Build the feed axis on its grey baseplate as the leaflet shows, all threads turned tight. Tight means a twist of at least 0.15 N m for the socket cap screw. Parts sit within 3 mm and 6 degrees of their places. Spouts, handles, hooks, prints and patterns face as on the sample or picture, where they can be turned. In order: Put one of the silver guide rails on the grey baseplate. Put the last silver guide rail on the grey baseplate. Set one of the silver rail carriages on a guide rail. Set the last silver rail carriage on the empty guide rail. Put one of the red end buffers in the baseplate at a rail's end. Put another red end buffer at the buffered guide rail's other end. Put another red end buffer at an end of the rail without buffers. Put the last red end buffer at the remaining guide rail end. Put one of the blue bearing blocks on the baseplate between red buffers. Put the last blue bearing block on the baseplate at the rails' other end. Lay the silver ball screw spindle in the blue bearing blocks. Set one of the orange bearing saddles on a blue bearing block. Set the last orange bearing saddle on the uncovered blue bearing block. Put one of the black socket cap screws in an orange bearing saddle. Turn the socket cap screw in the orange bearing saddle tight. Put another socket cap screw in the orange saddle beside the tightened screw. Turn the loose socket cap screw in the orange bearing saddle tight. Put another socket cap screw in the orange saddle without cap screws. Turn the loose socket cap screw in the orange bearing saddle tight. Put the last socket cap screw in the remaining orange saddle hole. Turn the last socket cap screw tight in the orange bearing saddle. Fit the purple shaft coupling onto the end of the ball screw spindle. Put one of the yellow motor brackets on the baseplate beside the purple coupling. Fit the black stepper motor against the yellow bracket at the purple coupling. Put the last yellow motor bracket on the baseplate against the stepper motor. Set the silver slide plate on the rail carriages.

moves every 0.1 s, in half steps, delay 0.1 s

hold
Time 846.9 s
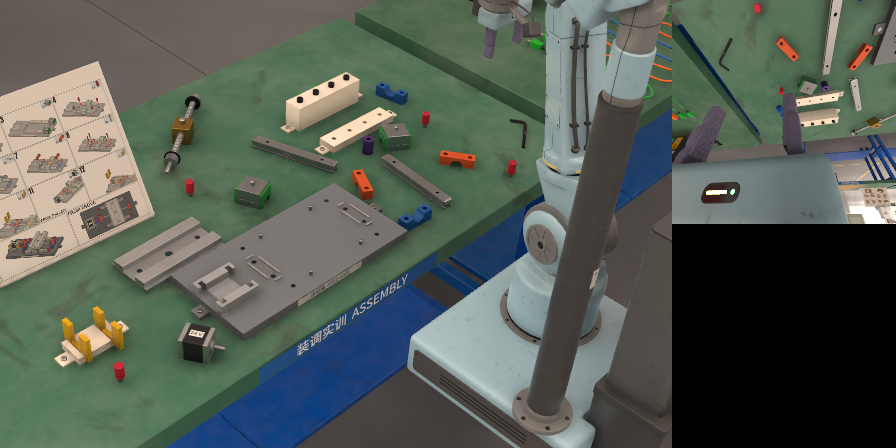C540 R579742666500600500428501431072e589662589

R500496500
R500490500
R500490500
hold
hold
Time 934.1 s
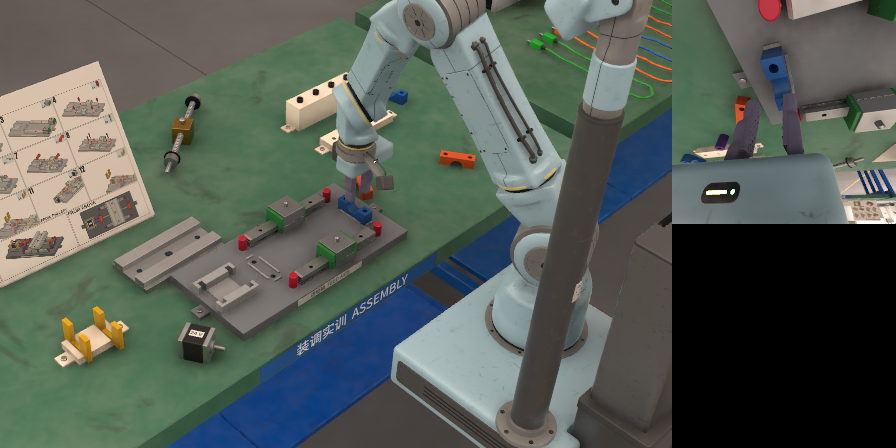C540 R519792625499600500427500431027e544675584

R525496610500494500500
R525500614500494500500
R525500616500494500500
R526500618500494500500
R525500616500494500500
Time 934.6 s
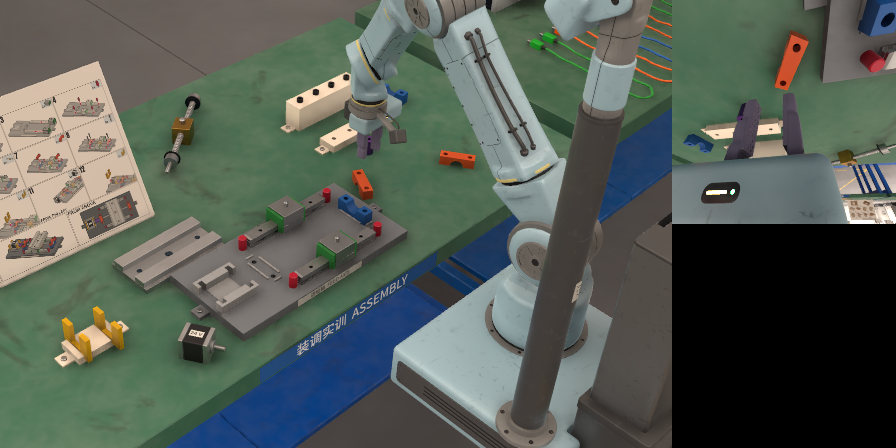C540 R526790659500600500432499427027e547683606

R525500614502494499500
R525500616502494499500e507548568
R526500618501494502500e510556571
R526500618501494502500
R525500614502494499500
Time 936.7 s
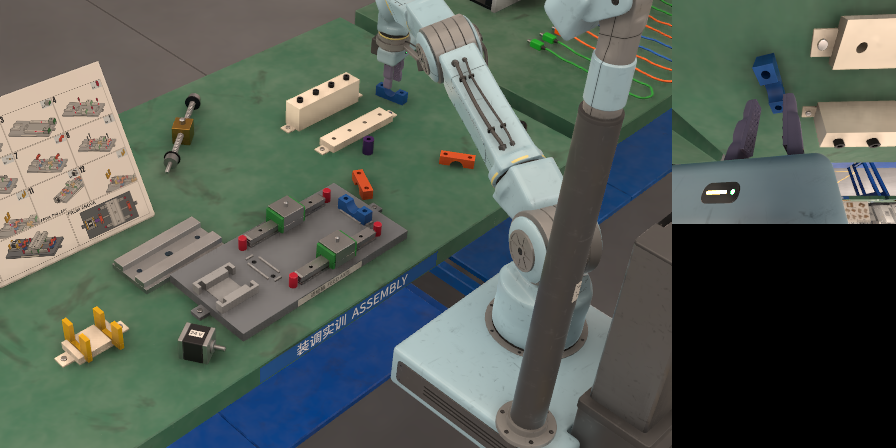C540 R541800727499600501442500419027e558731649

R501530502
R503522501
R503512503
hold
hold
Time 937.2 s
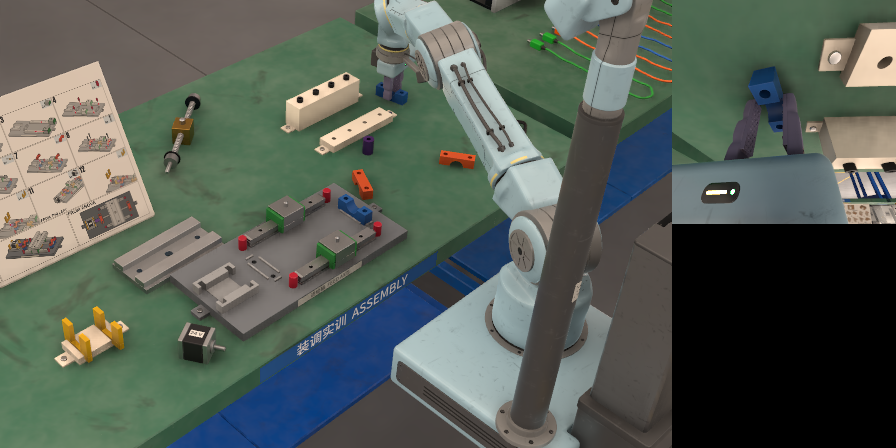C540 R541806727499600500441500419027e559733650

R500500500500500500473
hold
hold
hold
hold
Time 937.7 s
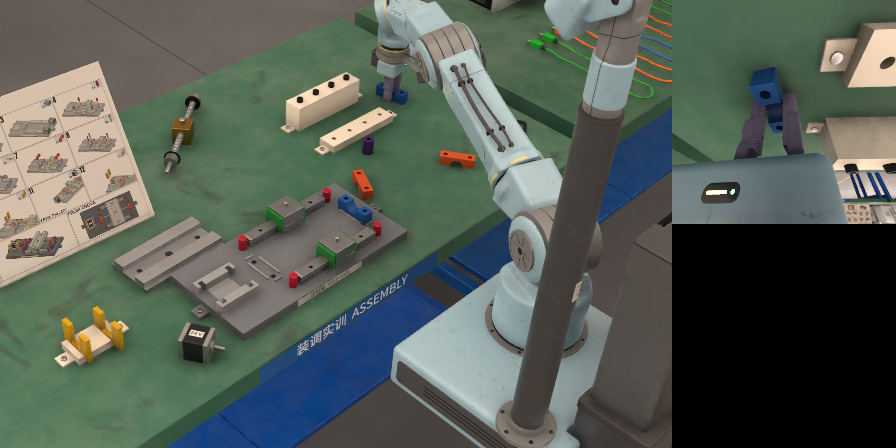C540 R542806727499600500441500419020e559734650

hold
hold
hold
R497492499
R495480493
R487454469500502500500
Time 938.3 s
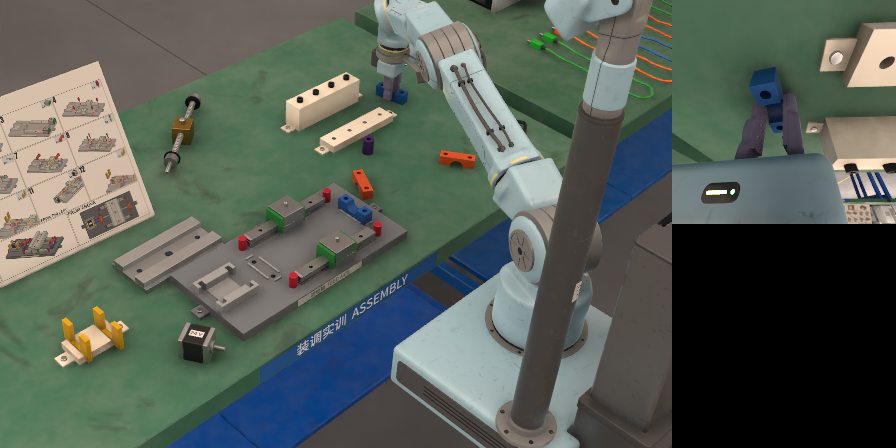C540 R541805727499600500441500419019e558732649

R475432441
R463424418500502500500
R457430401500504500500
R451448390499504498500e461400412
R449468384499504498500e461418412
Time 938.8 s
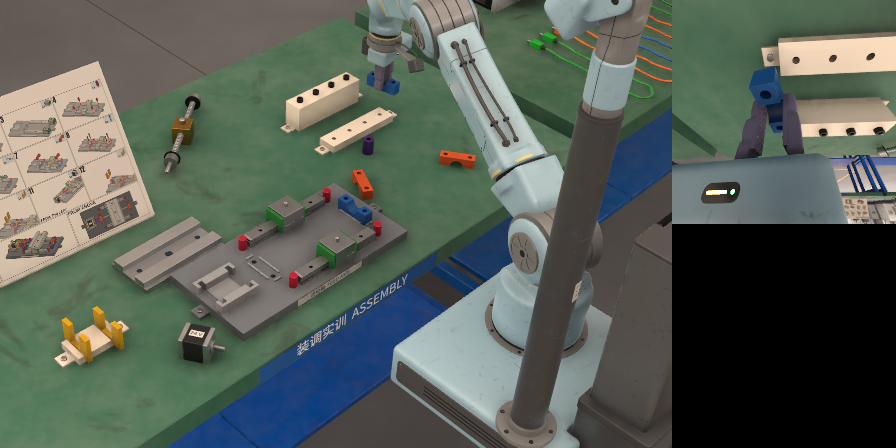C540 R534790710499600501440500420019e553708635

R447488383498504501500e467432418
R450496382498504501500
R449500384499504498500
R447502385499506498500
R450500386
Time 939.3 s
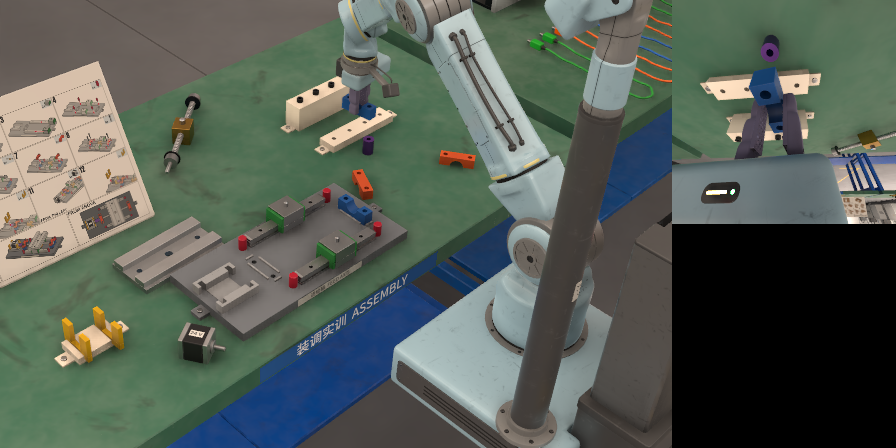C540 R518785675500600501436501423019e542687608

R449500384498504501500
R449500382498504501500
R449500382500504500500
R449498382500504500500
R449498384498504501500e483484426
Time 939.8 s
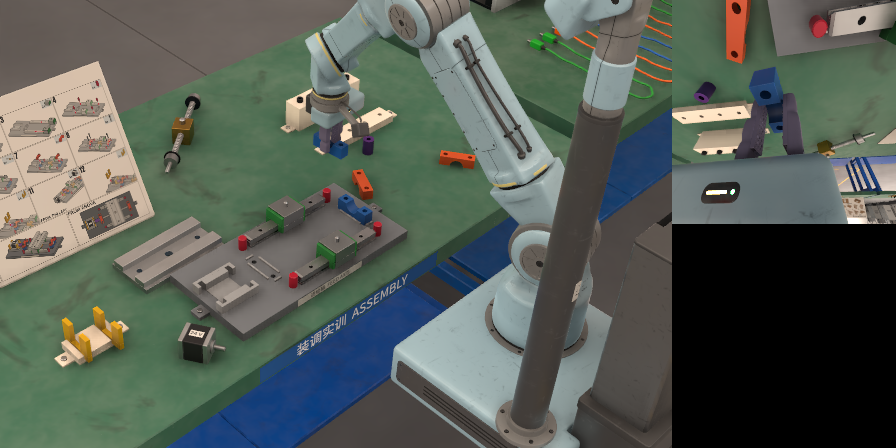C540 R504785642499600501433500426019e539679588

R450500386498504501500e483490427
R448500380500504500500
R449500382500504500500
R450502386499504498500
R447512385497504499500
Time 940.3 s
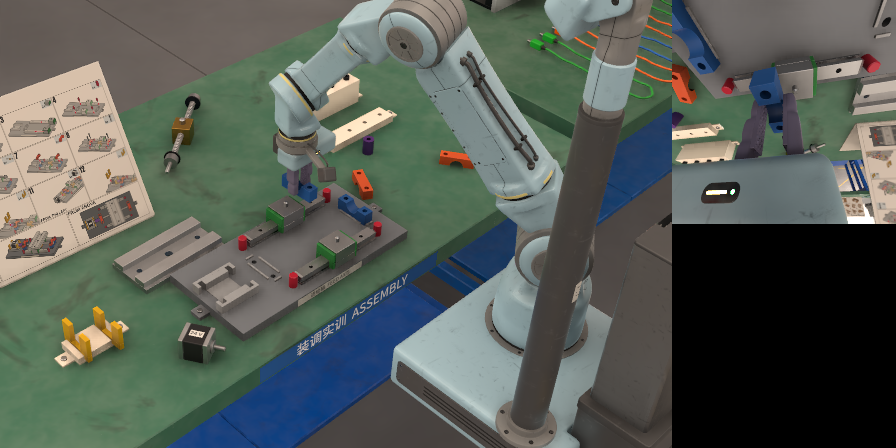C540 R492785613499600501430500429019e536677572

R451526388498504501500
R459544406500504500500
R467560423500504500500
R480550456
R492530484
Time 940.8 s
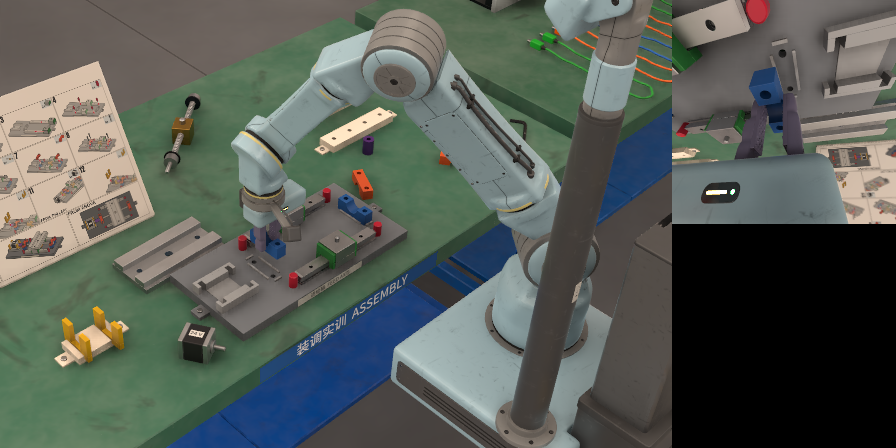C540 R479796584500600500427500432019e526683557

R499512496
hold
hold
hold
R500502500
R501506502502500499500
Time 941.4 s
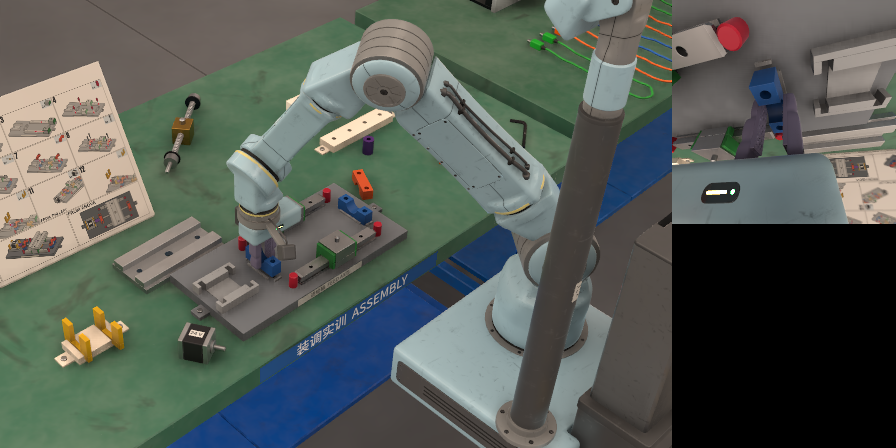C540 R479799583499600500427500432019e525684557

R503508501
R501508502
R501508502
R500510500
R500508500
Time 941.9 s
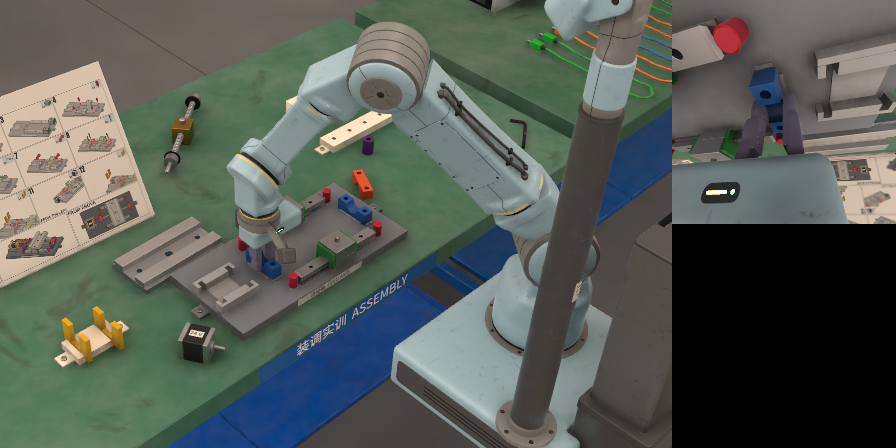C540 R479801583500600501427500432019e524686557

R500504500
hold
hold
R500500500
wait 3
R500500500500500500510
R500500500500500500508
hold
hold
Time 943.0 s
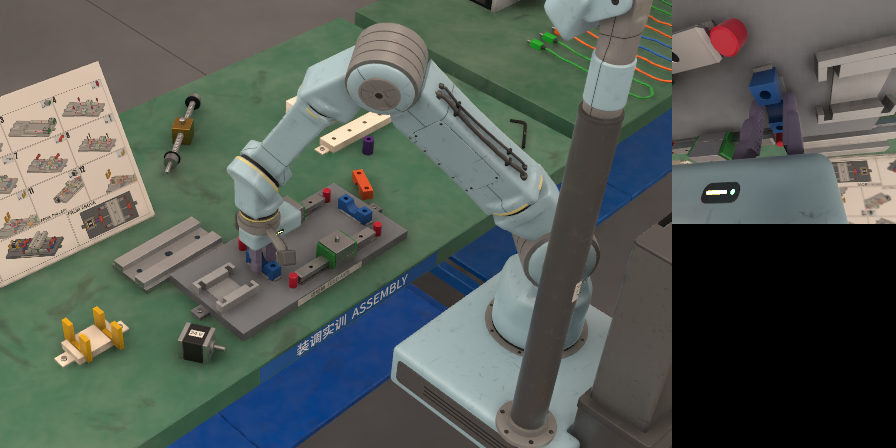C540 R479801583500600501427500432027e524686557

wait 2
R499500498
R497496497
R497482499
R499466503500498500500
R494454519499488496500
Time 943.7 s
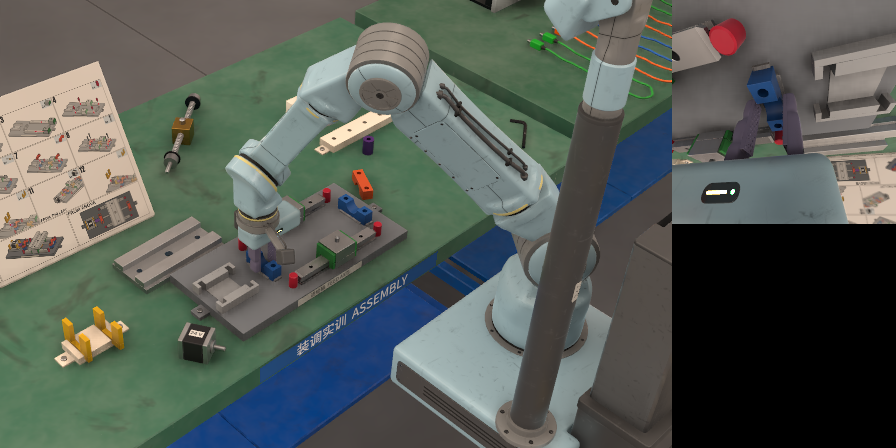C540 R479799583500600501427500432027e526684556

R487452541495474493519
R477466569494454489500
R471482595495438485500
R467496605495432480500
R467500611497430480500
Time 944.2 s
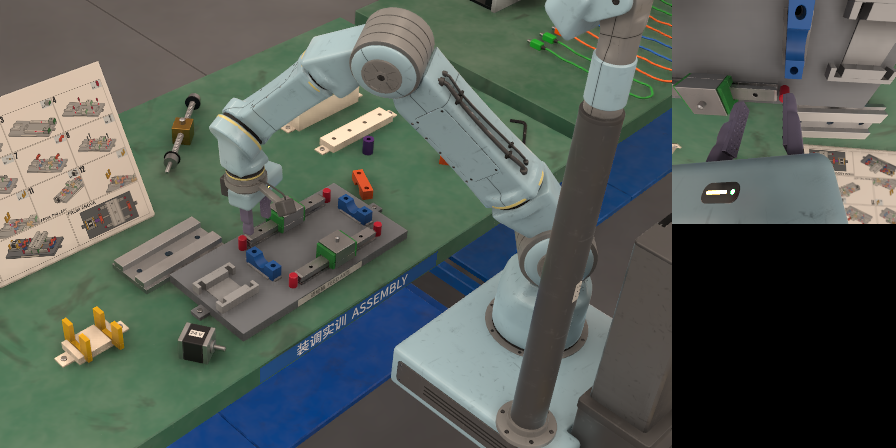C540 R474790597508600499453503412047e525685567

R469500610500430481500
R467500613504428482500
R465500614507430483500
R465500614509430482500e468564541
R464500616511430483500
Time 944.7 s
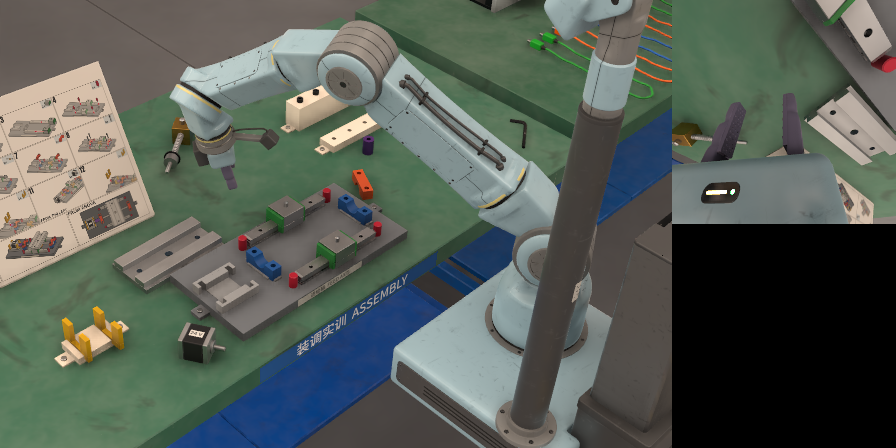C540 R464790632525596514527507404046e513705588

R463500612514430487500
R460498616517428488500
R458498616518428490500
R456500617519430493500
R458498612520432497500
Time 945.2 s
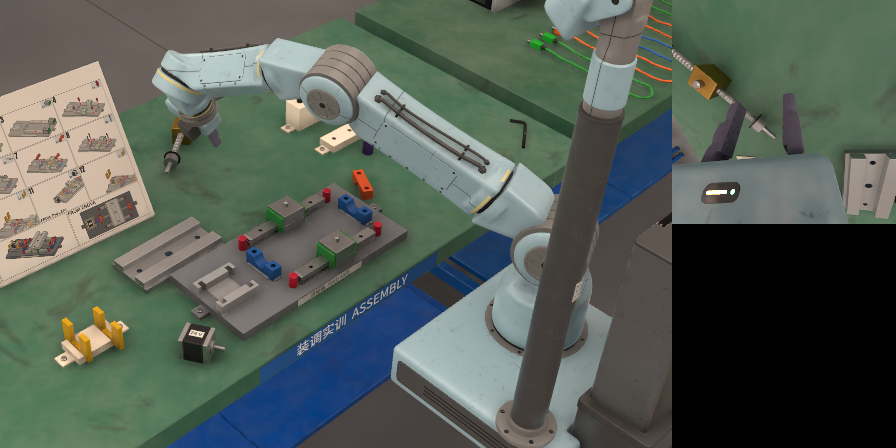C540 R454789660520590540577510437046e509718598

R460498599519436500500
R464498585517444500500
R474502553511466500500
R485506524505484502500
R492504507503492501500
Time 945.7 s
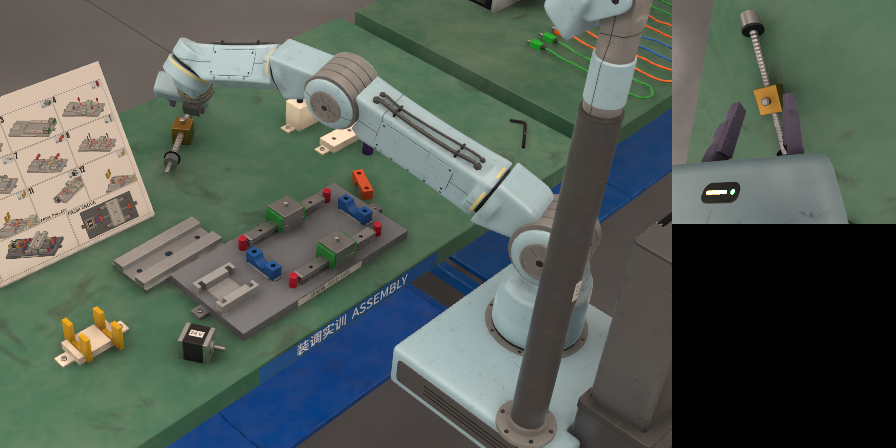C540 R445789685496582557598514486046e512729610

hold
hold
hold
R500502500
R498508501
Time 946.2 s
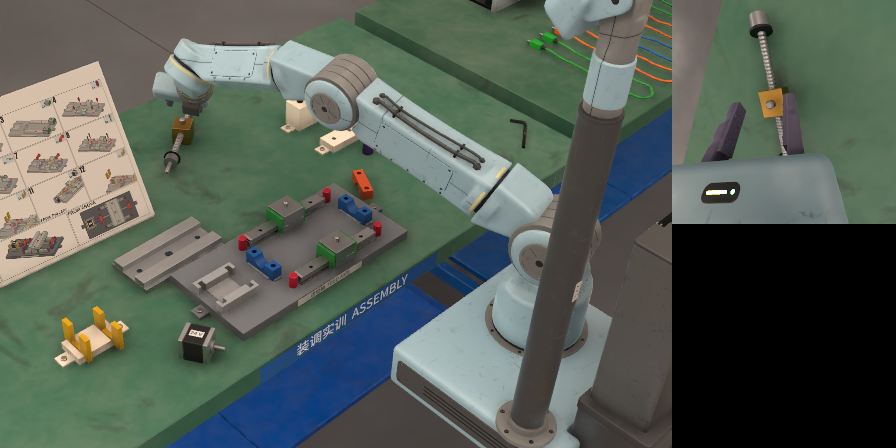C540 R444790686494581558598515489046e512729610

R498520501
R496530499500498500500
R494540500
R494542500
R494540500
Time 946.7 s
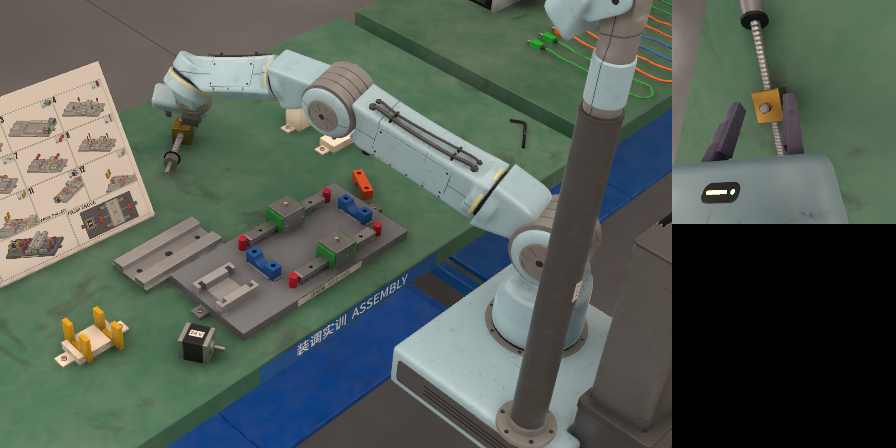C540 R443797686494581558598515489046e511732611

R492532501
R494522500
R496510499
hold
hold
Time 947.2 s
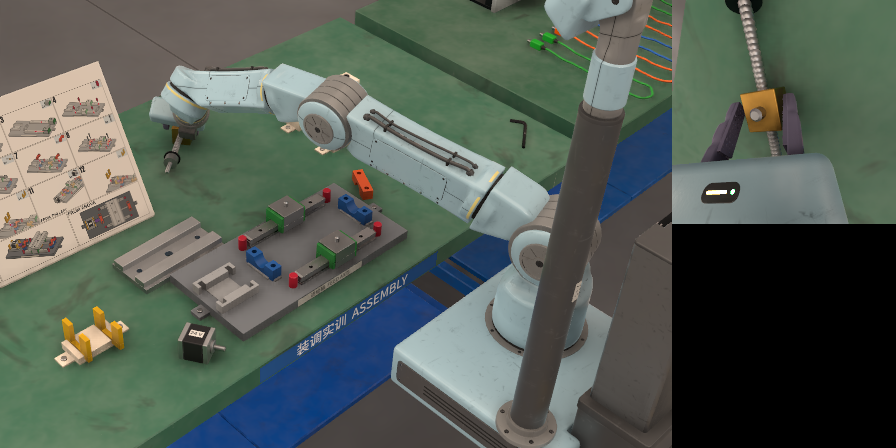C540 R442803686494581558598515489046e509739611

R500500500500500500460
R500500500500500500460
R500500500500500500460
R500500500500500500460
hold
hold
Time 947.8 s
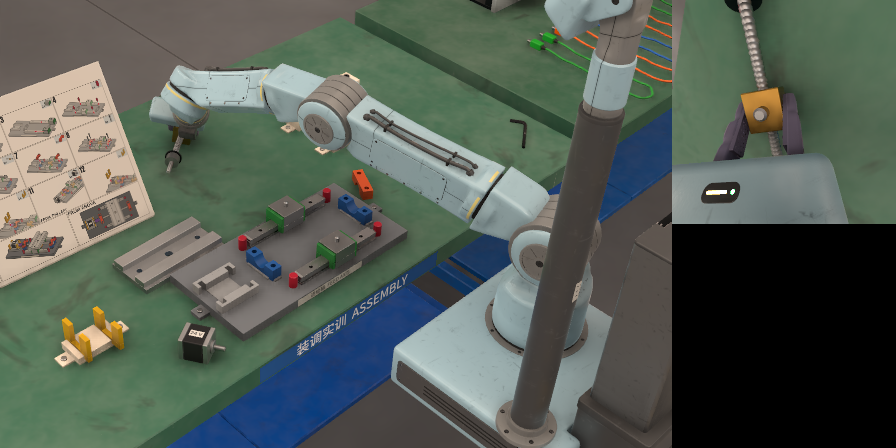C540 R442803686494581558598515489036e509739611

hold
hold
R500494500
R504482494500502500500
R519454474500506500500
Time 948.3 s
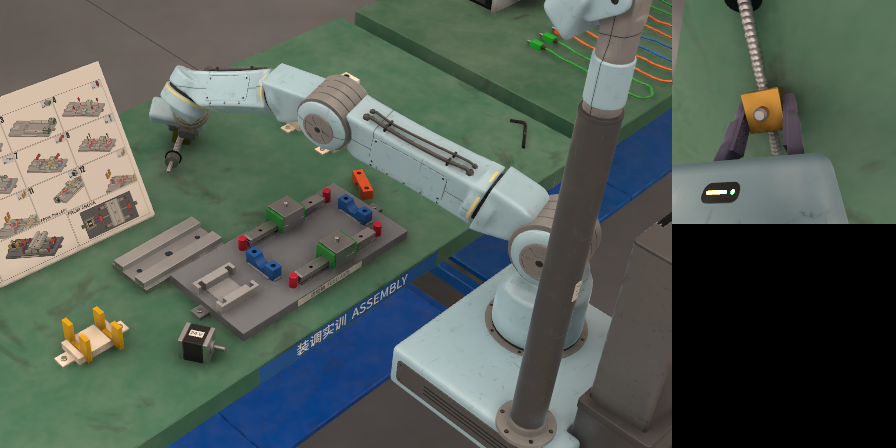C540 R442803686495582558598514489035e509739611

R534428452500512500500
R548414432500516500500
R558414418501520497500
R568422411501522496500
R573436405499524496500
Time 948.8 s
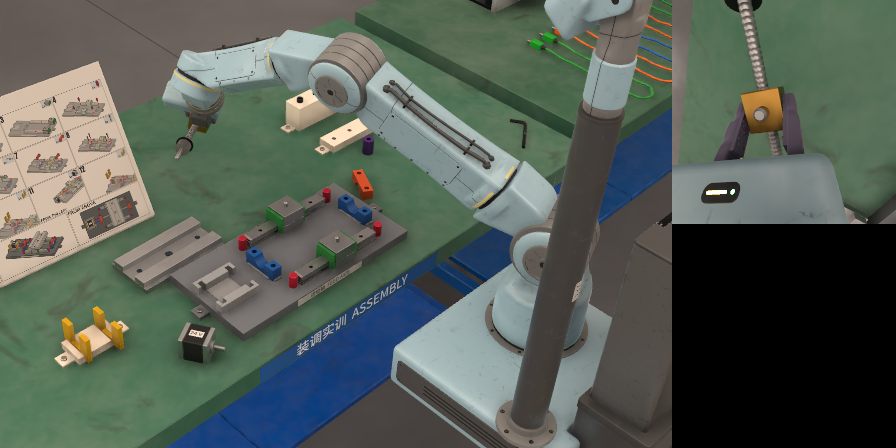C540 R456783667505581558596512474035e514707594

R577456399499526498500
R575478398499524498500
R575492398499526496500
R575494400499526496500
R575496398499524496500e528458433
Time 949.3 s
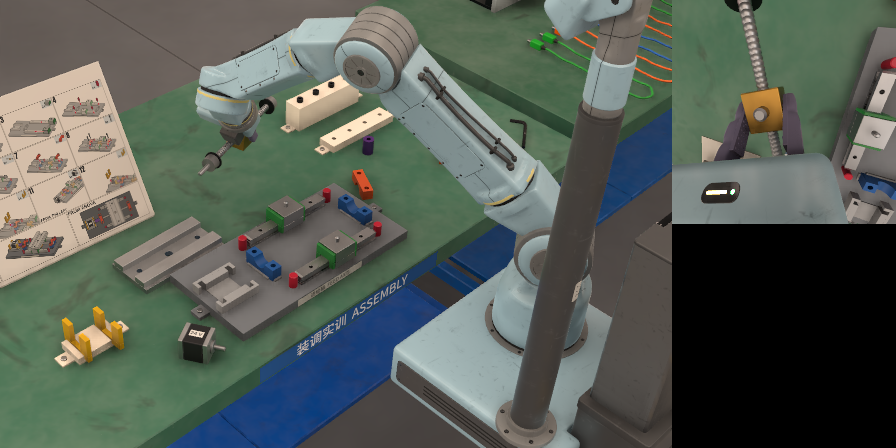C540 R476777639521582554587510452035e523688575

R575498398499524496500
R576500395499526496500
R577502397499526496500
R573520400499524496500
R564542410497522497500
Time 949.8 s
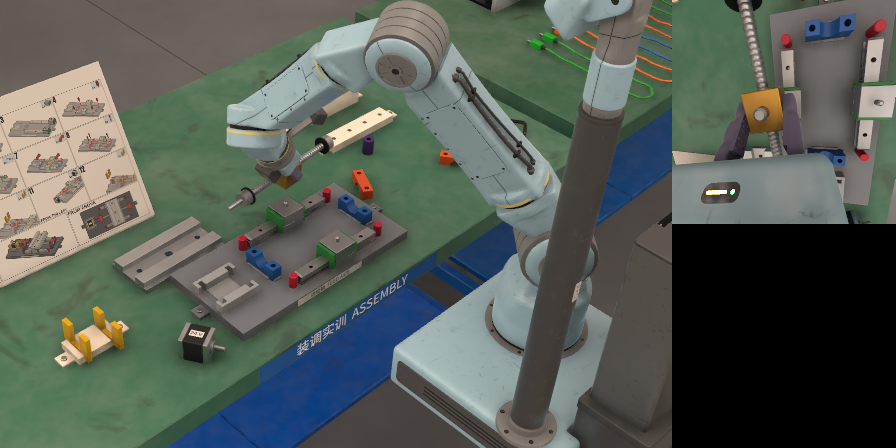C540 R495778614533582547576507435035e530680563

R548558432497518499500
R530566458500510500500
R512552481
R504530492500502500500
R501512497
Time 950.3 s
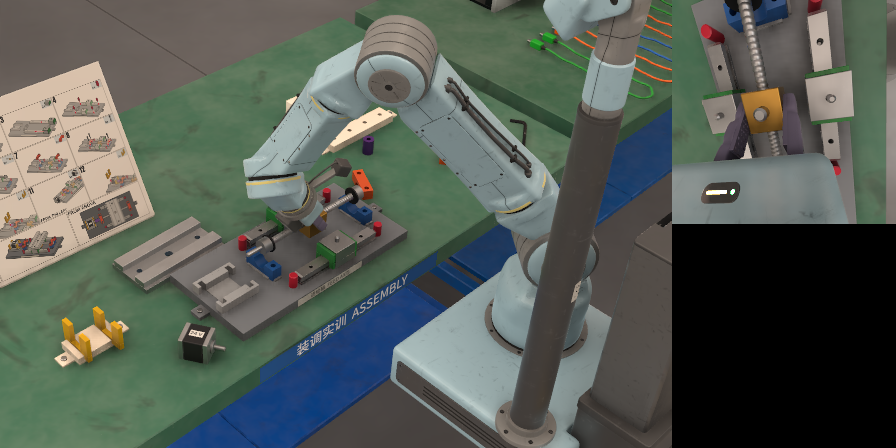C540 R505793602539582542568505427035e526684557

hold
hold
hold
R498500501502500499500
R499504503
R499508503
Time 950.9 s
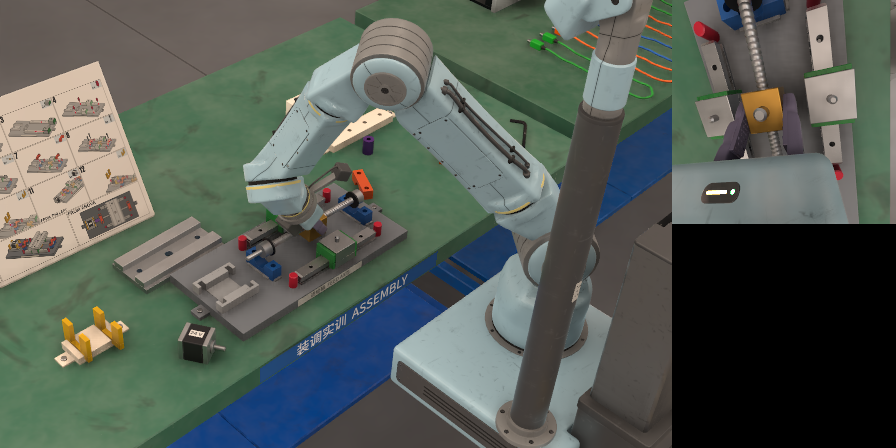C540 R505794602540582542568505427035e525684557

R500506500
R499506498
R499506498
R498508501
R500508500
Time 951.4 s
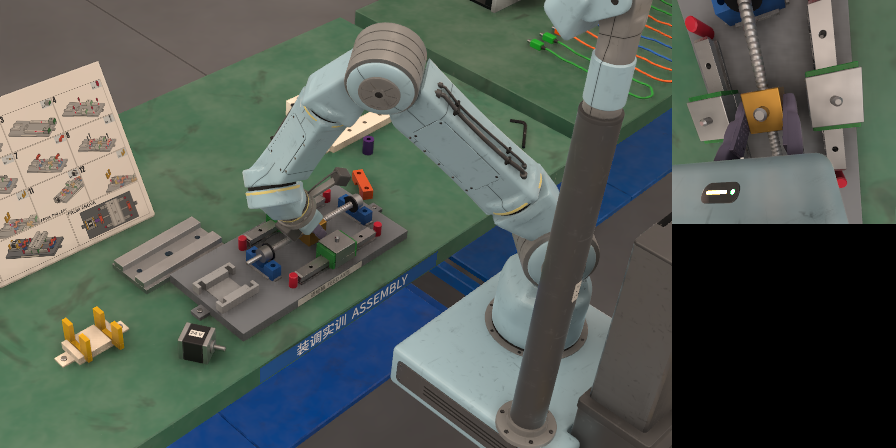C540 R505797602540582542568505427035e523686558

R500508500
R500506500
R498504501
hold
R498498501500500500500
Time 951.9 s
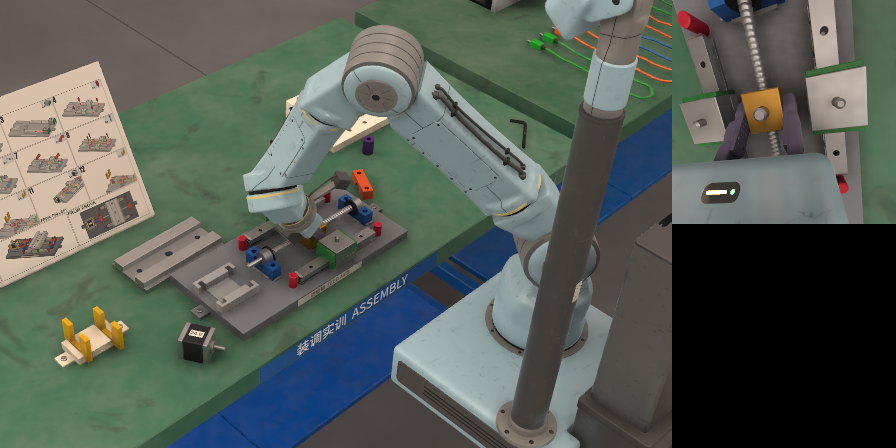C540 R505798602539582542568505427035e522687558

hold
R500498500
hold
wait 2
R500500500502502499510
R501500502
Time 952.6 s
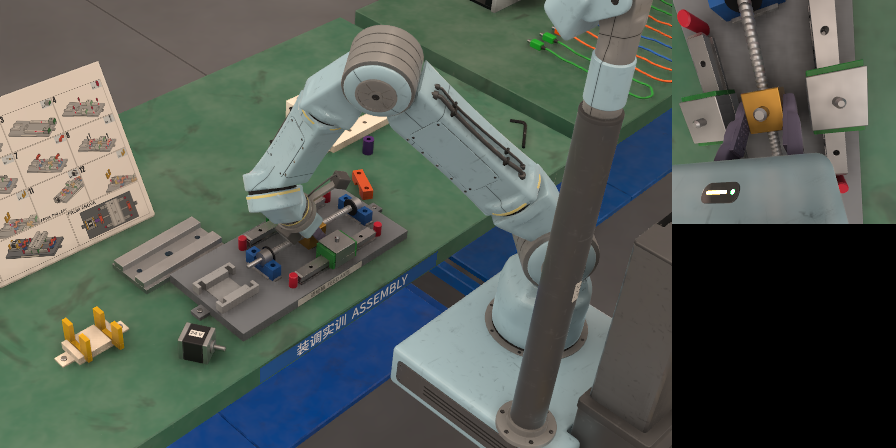C540 R505798602539582542568505427040e522687557

hold
hold
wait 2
R502500499
R503496497
R503482497
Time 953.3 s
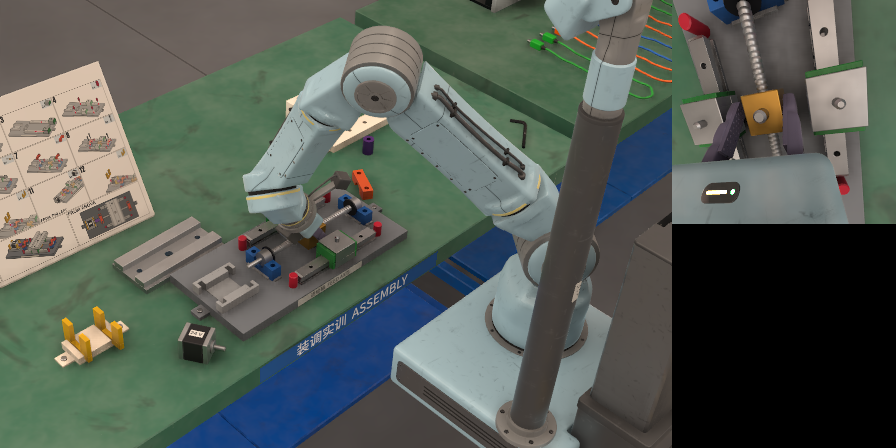C540 R505798602540581542568505427046e522687557

R502464499
R506450504498502501500
R512446511497506503481
R533462533494514506500
R554482558489524510500
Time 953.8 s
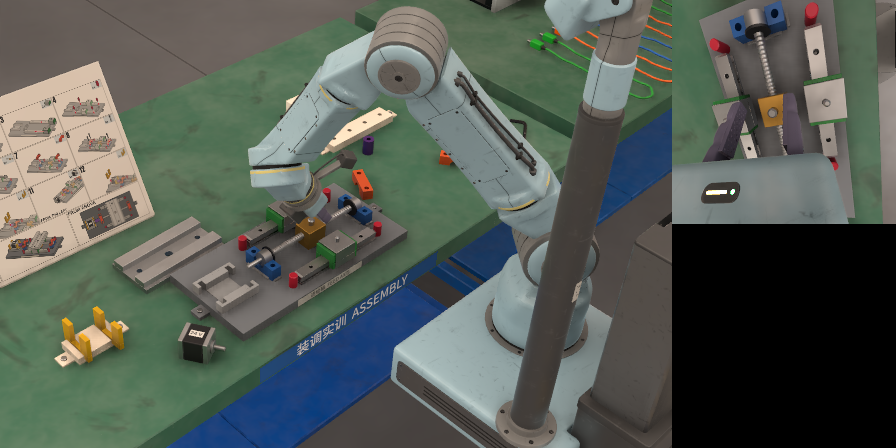C540 R507787603539583540566505425041e530680559

R571496577486530515500
R578500585488534519500
R582500590488538521500
R582502590488538521500
R582502590491536522500
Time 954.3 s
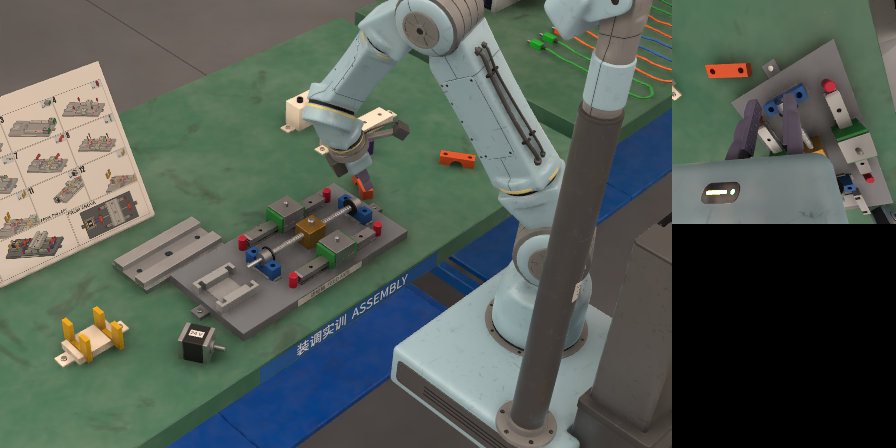C540 R529786628533593515535503406027e544674581

R583500592491536524500
R578500591493536523500
R580502595496538525500
R581510593498538524500
R580522591500536523500
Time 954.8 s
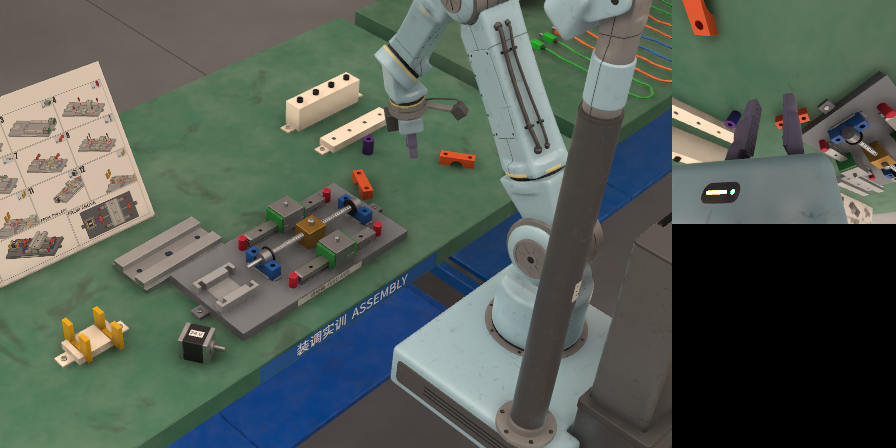C540 R550787652515599502503502400027e557673598

R569540584501532521500e545532582
R558552569500526519500e539536575
R535542541502516512500e528528552
R517524519502508506500
R502510506
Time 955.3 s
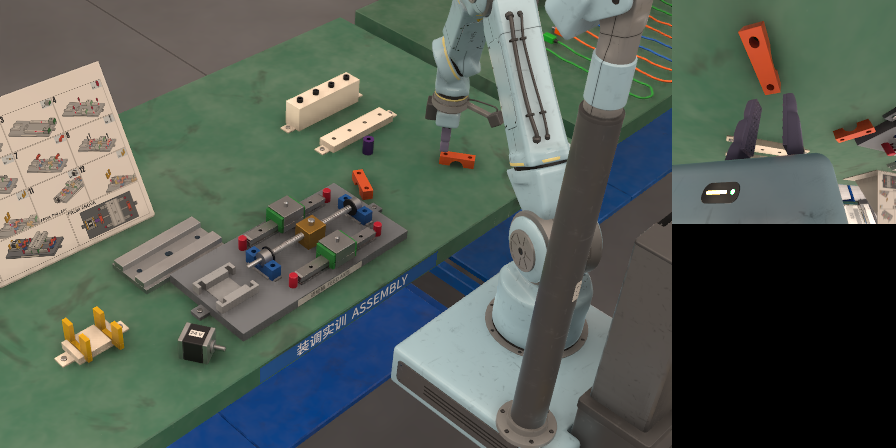C540 R565798670499600500479500402027e570682619

hold
hold
hold
R500502500
R500508500
R502518499
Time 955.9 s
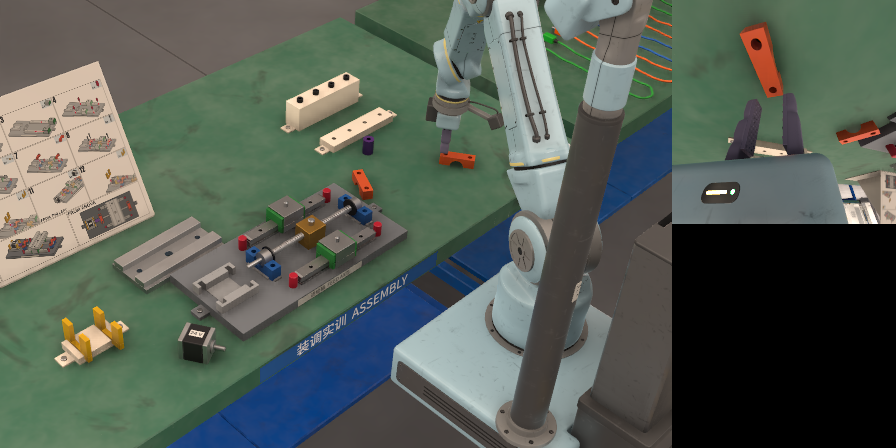C540 R565798670499600501479500402027e570682619

R502526499499502498500
R501530502
R501528504
R501520504
R501510502
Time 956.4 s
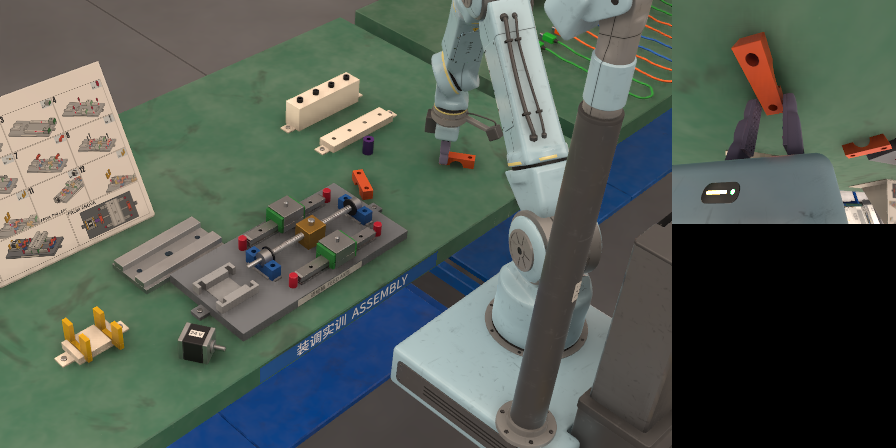C540 R565805670500600500478500402027e569686624

R500504500
R500502500
R500500500500500500473
hold
R500500500
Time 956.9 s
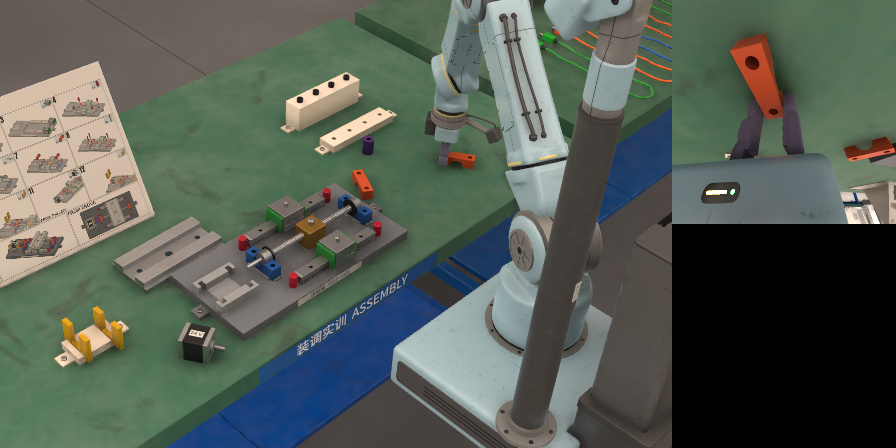C540 R565806671500600500478500402020e569687624

hold
hold
hold
hold
hold
R498494501
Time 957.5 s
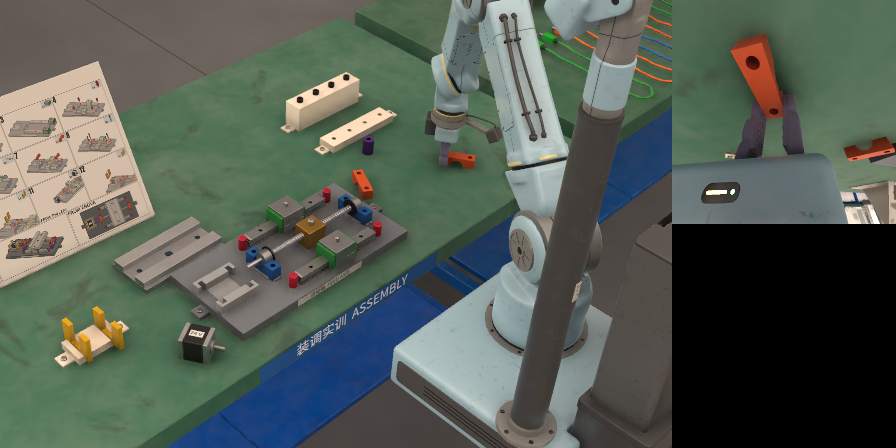C540 R565806671500600500478500402019e569687625

R494482496500502500500
R479460482500508500500
R460440465500514500500
R437430446500520500500
R419434431500526500500
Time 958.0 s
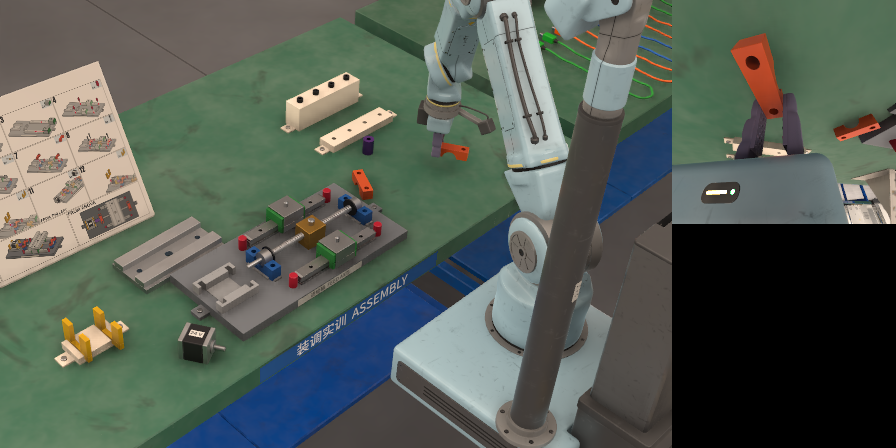C540 R557794663500600501468500405019e565678612

R410454423500528500500
R409476421498530501500
R412492425498530501500
R410498423500530500500e447496440
R411500425499528498500
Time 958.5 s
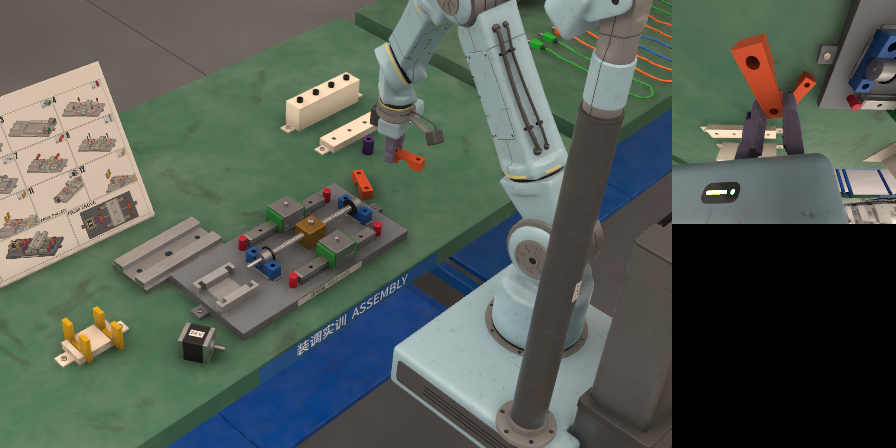C540 R534787644500600501445500417019e556673596

R413502426497528499500
R425508435498526501500
R445516451501520502500
R467522473500510500500
R485522488500504500500
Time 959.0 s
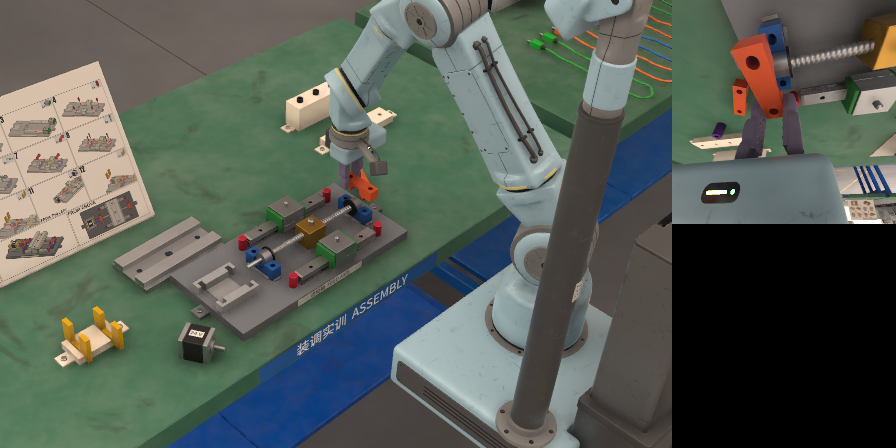C540 R514791626500600500428500431019e542675583

R497512497
hold
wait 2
R501502502
R503506501
R503510501
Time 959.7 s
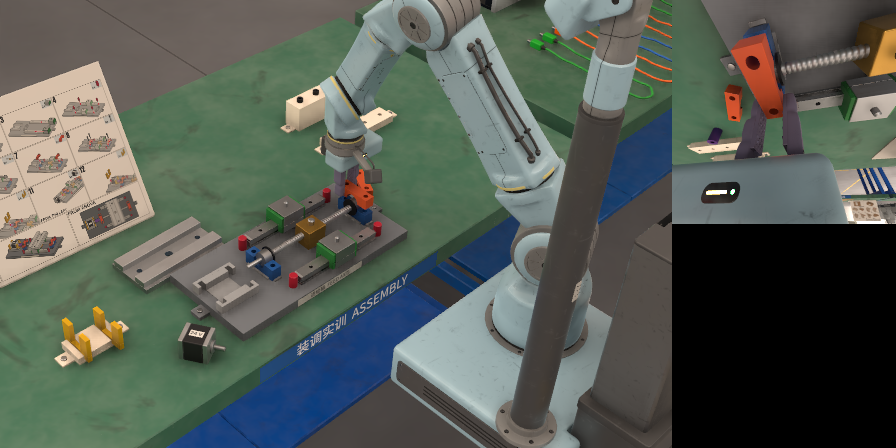C540 R514792626500600501427500431019e541676584

R500510500
R500508500
R500506500
R500508500
R500508500
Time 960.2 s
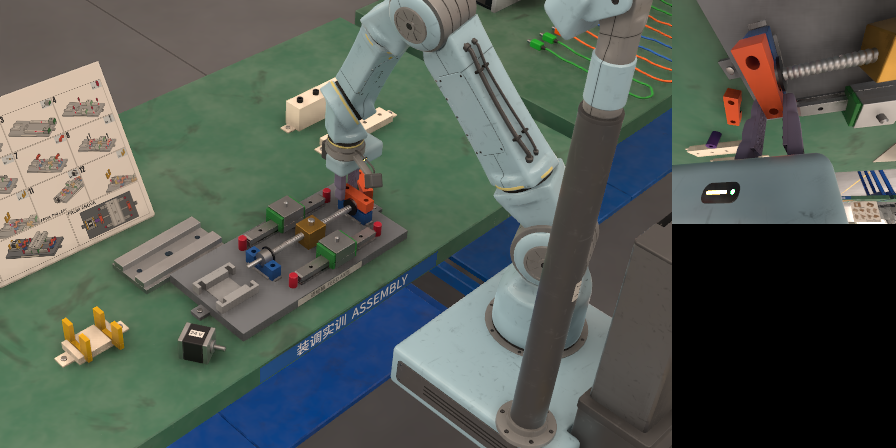C540 R514795626500600501427500431019e540677585

R500506500
hold
hold
R500500500
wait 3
R500500500500500500510
R500500500500500500508
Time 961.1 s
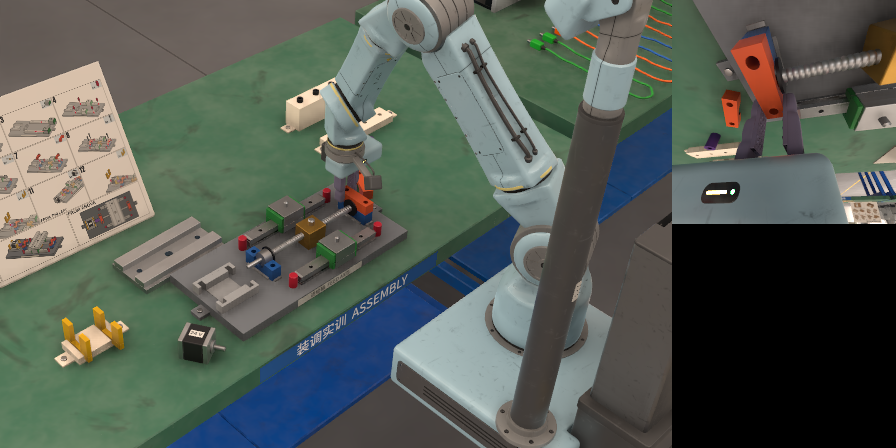C540 R514796626500600500427500431019e540678585

hold
hold
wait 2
R499500498
R497494499
R497478499
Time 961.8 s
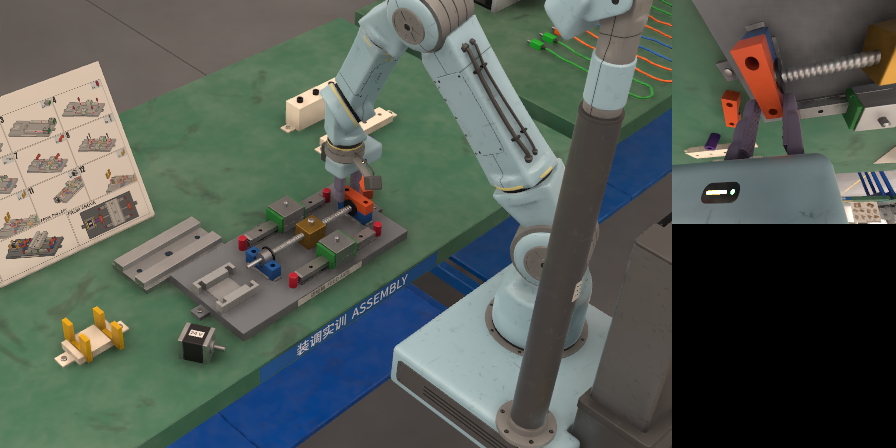C540 R514796626500600500427500431027e540678585

R501462502500502500500
R503452514500508500500
R506454536500518500500
R514482569500534500500
R523516598500548500500
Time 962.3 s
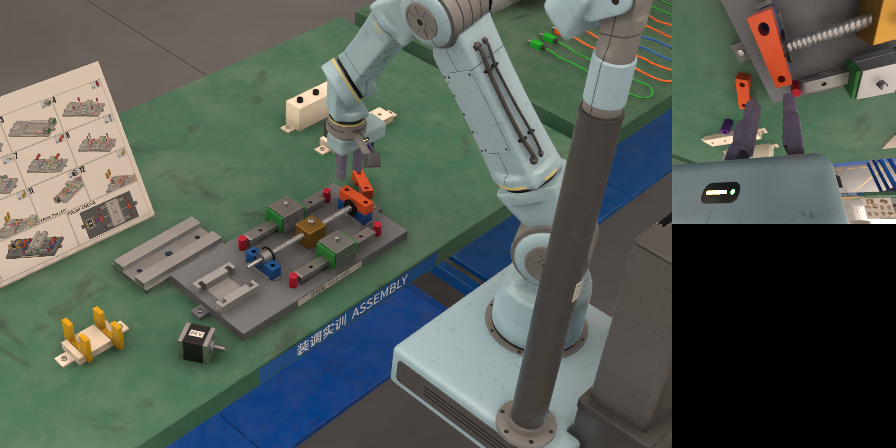C540 R516785634500600501418500443027e543675584

R523548604500550500500
R521560590500544500500
R514550559500530500500
R505530528500514500500
R500512506
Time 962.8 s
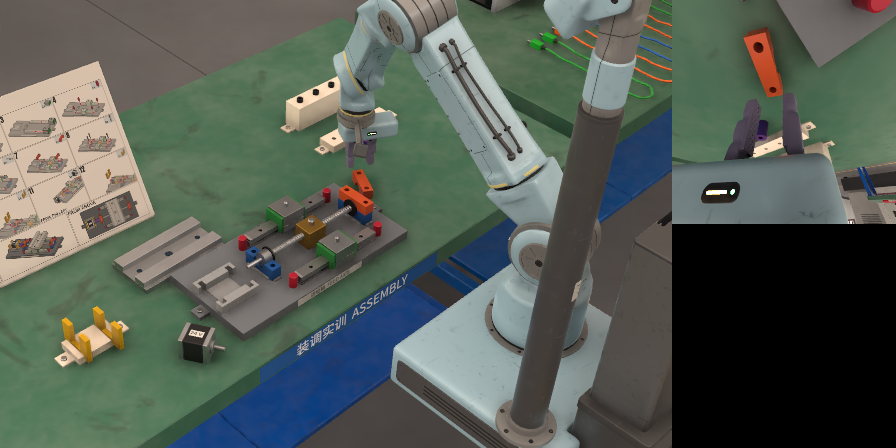C540 R520798654500600500404500474027e536687600

hold
hold
hold
R500502500
R500508500
R500518500
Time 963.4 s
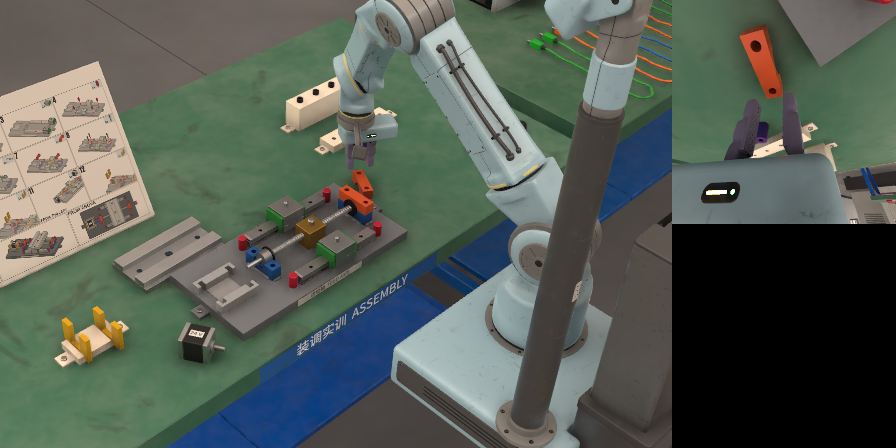C540 R520798654500600500404500474027e536687600

R502526499
R504530501
R503528501
R502520499
R502510499
